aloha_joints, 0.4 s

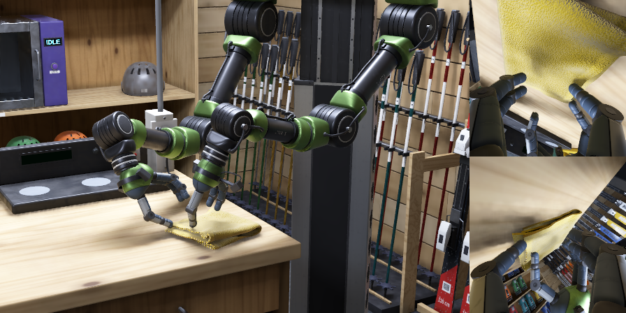R joints 19 34 76 32 -100 -159, 613 -267 954, -33 68 -65, -83 12 54, 66, tips 0 -43 145, 12 41 146, -12 41 146. L joints -33 46 61 7 -77 -156, 613 -193 952, -32 -22 -92, 92 -30 -25, 66, tips 0 43 146, 12 -41 147, -12 -41 147. Torso joints 608. Camera 2268 363 1561, -93 -27 -26, -28 96 0
[-0.569, 0.802, 1.058, 0.117, -1.344, -2.731, 0.53, 0.000, 0.043, 0.146, 0.012, -0.041, 0.147, -0.012, -0.041, 0.147, 0.334, 0.593, 1.323, 0.552, -1.743, -2.778, 0.53, 0.000, -0.043, 0.145, 0.012, 0.041, 0.146, -0.012, 0.041, 0.146, 0.608]

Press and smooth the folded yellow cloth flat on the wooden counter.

[-0.570, 0.799, 1.038, 0.117, -1.320, -2.733, 0.53, 0.000, 0.042, 0.146, 0.012, -0.041, 0.147, -0.012, -0.041, 0.147, 0.334, 0.587, 1.295, 0.548, -1.715, -2.795, 0.52, 0.000, -0.043, 0.145, 0.012, 0.041, 0.146, -0.012, 0.041, 0.146, 0.608]
